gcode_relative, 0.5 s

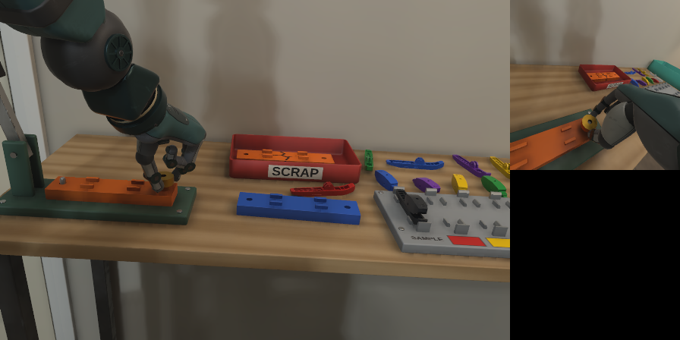R 516 -337 831, 32 16 -94, 43 -90 -1, 7, tips 5 33 122, 18 65 125, 7 45 63. Camera -21 -330 1080, 89 -22 -40, -22 -97 5

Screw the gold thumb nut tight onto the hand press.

G91 G1 X-0.8 Y-0.1 Z-0.2 A-0.1 B-0.4 C-0.1 S0.0
M100 (thumb) 1.7 -0.5 0.8
M100 (index) -1.2 2.2 1.8
